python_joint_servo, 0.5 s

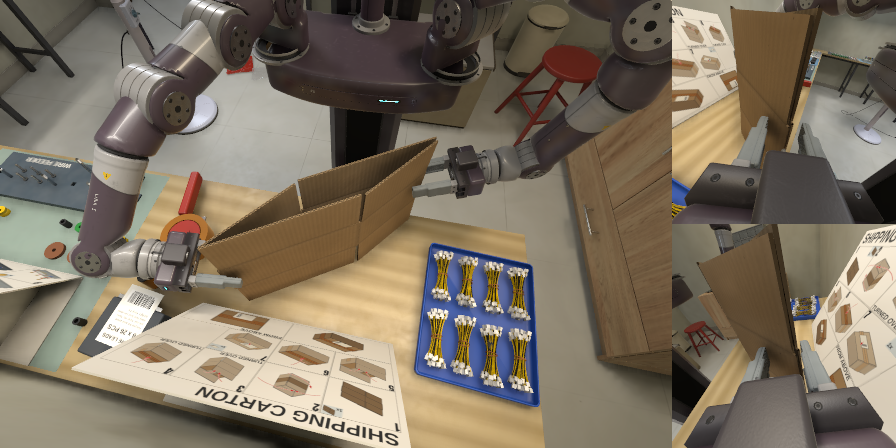R joints 18 91 -7 45 -117 -102 46, 550 -148 162, -15 97 -21, 99 15 -3, 45. L joints 44 43 38 111 -116 -72 -11, 298 153 163, 25 -95 -21, -97 -25 -1, 45. Torso joints 733. Base. Camera 709 68 680, -47 -10 -88, -19 98 -1
right.servo_j([0.322, 1.584, -0.114, 0.787, -2.050, -1.788, 0.804])
right.gripper.move(0.045)
left.servo_j([0.766, 0.753, 0.658, 1.929, -2.033, -1.265, -0.196])
left.gripper.move(0.045)
torso.move(0.733)
base.move(0.000, 0.000, 0.000)

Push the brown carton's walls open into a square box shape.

right.servo_j([0.291, 1.384, 0.000, 1.084, -2.046, -1.665, 0.630])
left.servo_j([0.620, 0.745, 0.661, 1.927, -1.891, -1.290, -0.198])
left.gripper.move(0.046)
